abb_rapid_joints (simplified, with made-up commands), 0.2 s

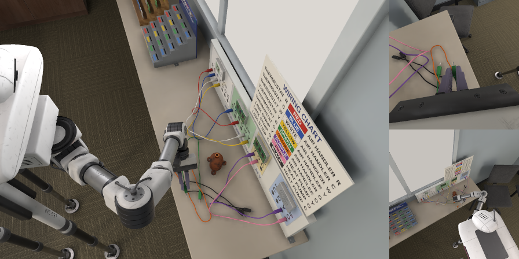R joints 51 109 -108 129 -100 107 162, 616 -96 842, 4 -69 -72, -100 -6 0, 11. Torso joints 569. Base. Camera 609 -462 1850, 6 52 -85, 99 -12 0
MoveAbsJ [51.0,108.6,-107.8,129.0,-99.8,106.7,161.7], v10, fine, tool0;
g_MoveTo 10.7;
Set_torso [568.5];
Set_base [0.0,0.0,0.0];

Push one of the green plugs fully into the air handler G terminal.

MoveAbsJ [49.4,112.3,-102.6,133.0,-97.2,108.3,159.0], v300, fine, tool0;
g_MoveTo 0.0;
Set_base [0.2,0.1,0.0];
